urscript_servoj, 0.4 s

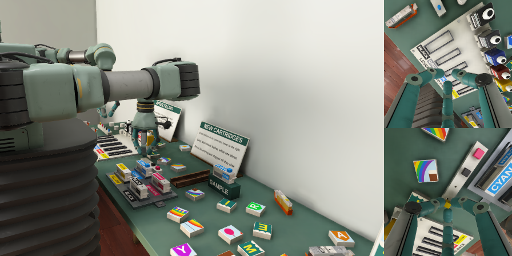R joints 93 -3 -99 86 -115 96 60, 444 108 43, -1 0 -100, -100 1 1, 13, tips 0 -14 146, 12 7 146, -13 7 145. L joints 101 73 -92 118 -123 117 5, 396 383 129, 0 0 -100, 100 -2 0, 17, tips 0 16 147, 14 -8 147, -14 -9 146. Torso joints 267. Base. Camera 42 -746 390, 56 79 -26, 82 -56 5
servoj([1.6221, -0.0507, -1.7366, 1.5004, -2.0138, 1.6777, 1.0418]) # right
rq_move(232) # right
set_thumb([0.000, -0.014, 0.146]) # right
set_index([0.012, 0.007, 0.146]) # right
set_middle([-0.013, 0.007, 0.145]) # right
servoj([1.7660, 1.2682, -1.6144, 2.0551, -2.1463, 2.0501, 0.0866]) # left
rq_move(225) # left
set_thumb([0.000, 0.016, 0.147]) # left
set_index([0.014, -0.008, 0.147]) # left
set_middle([-0.014, -0.009, 0.146]) # left
set_torso([0.267])
set_base([0.000, 0.000, 0.0000])

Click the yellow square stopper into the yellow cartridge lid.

servoj([1.6450, -0.0508, -1.7259, 1.5010, -1.9974, 1.6928, 1.0329]) # right
rq_move(238) # right
set_thumb([0.000, -0.013, 0.145]) # right
set_index([0.011, 0.007, 0.146]) # right
set_middle([-0.011, 0.006, 0.145]) # right
rq_move(224) # left
set_index([0.014, -0.009, 0.146]) # left
set_base([0.000, 0.000, -0.0002])
